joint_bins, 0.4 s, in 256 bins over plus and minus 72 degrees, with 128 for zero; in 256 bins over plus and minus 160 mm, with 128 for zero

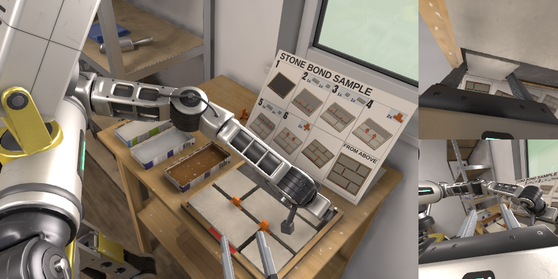R joints 21 78 -39 112 1 59 -110, 362 -183 224, 9 98 16, 100 -9 0, 52. L joints 84 -12 -109 42 -117 73 -87, 619 -17 38, 50 27 -82, -47 88 0, 90. Torso joints 385. Base. Camera 234 -462 726, 18 73 -66, 97 -24 0

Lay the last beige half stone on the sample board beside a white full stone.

128 128 128 128 128 128 128 121 125 121 129 112 129 125 120 175 128 128 128 128
